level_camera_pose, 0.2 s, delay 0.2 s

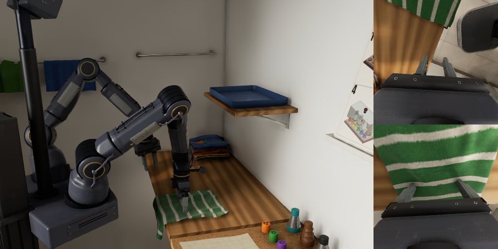R -27 715 1317, 0 100 0, 22 0 -97, 108. L -171 617 1481, 13 99 3, -87 13 -47, 37. Base. Camera 729, 0 27 96, 100 1 0
R493679579500600500522500403108 L457654620513599503413513453037 B500500500

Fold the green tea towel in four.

R501679581500600500522500403108
